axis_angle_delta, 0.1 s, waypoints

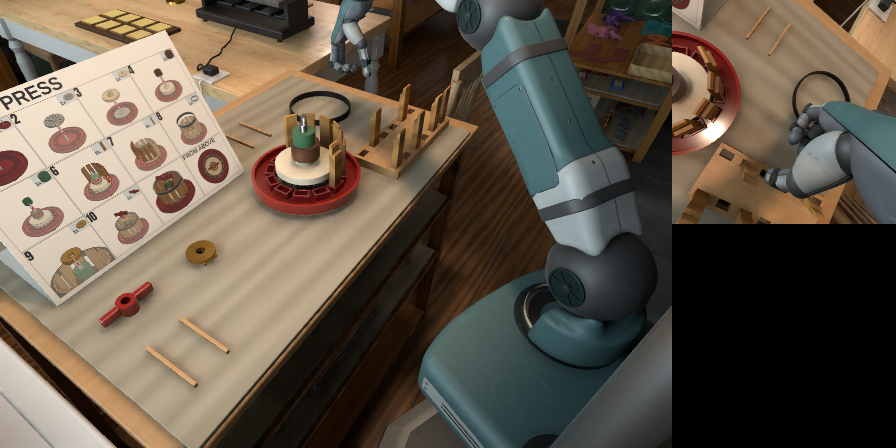R 635 -60 185, -58 -13 -80, 78 18 -60, 21, tips 15 38 124, 23 74 96, 4 76 101. Base. Camera -62 453 572, 61 -40 -68, -54 -84 0

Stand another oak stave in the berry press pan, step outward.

position: 0.1 -10.3 -2.1; rotation: 0.00 0.03 1.00 8.9; gripper: 2.2; thumb: 0.0 0.0 0.0; index: 0.0 0.1 0.0; middle: 0.0 0.1 0.0
base: 0.0 0.0 0.0
